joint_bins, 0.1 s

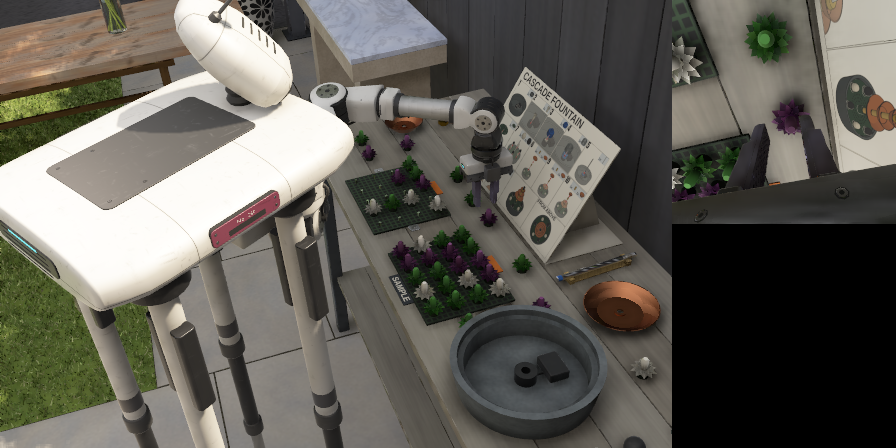R joints -37 99 88 106 81 90 52, 704 -136 890, -1 0 -100, 85 -52 -1, 30. Torso joints 575. Base. Camera -524 -981 1959, 53 60 -60, 69 -72 -10

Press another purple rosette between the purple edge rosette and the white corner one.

130 127 131 128 131 126 125 70 128 128 128 128
